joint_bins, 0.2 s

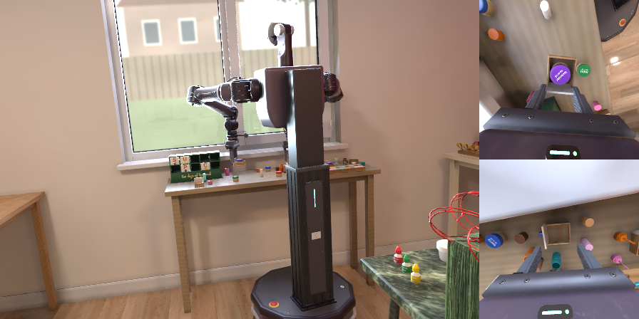R joints 80 42 -104 88 -69 -7 151, 493 -218 73, 0 0 -100, -26 -97 0, 71. L joints 91 36 -111 94 -69 -1 23, 485 166 115, 0 0 -100, -81 58 0, 51. Torso joints 768. Base. Camera -1496 730 481, 94 -28 -17, -30 -95 -7

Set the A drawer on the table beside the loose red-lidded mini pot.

126 127 127 126 130 127 127 165 123 141 135 139 123 120 181 100 131 128 128 128
